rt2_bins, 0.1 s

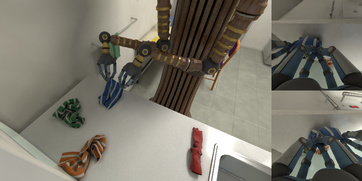R 484 -353 1011, 44 37 -82, 40 73 55, 3, tips 0 -9 179, 13 -2 178, 0 13 178, -7 2 180. L 467 -221 1010, 52 -24 -82, -59 60 -55, 4, tips 0 11 179, 12 4 176, 0 -12 179, -11 -3 179. Camera 936 250 1701, -53 -40 -75, -61 79 0

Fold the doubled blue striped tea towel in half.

0 122 127 122 128 128 128 255 128 128 128 128 128 128 128 128 128 128 128 128 122 127 122 129 127 128 255 128 128 128 128 128 128 128 128 128 128 128 128
